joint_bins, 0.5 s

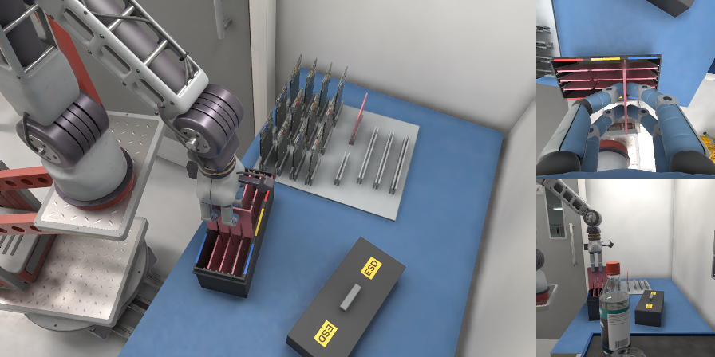R joints 18 2 132 0 46 78, 630 -108 226, 1 -1 -100, -9 -100 1, 0, tips 18 -7 146, 18 7 146, -18 7 146, -18 -7 146. Torso joints 384. Base. Camera 763 -469 916, -8 54 -84, 99 14 0

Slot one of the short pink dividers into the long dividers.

127 134 133 128 117 129 1 128 128 128 128 128 128 128 128 128 128 128 128 128 128 128 128
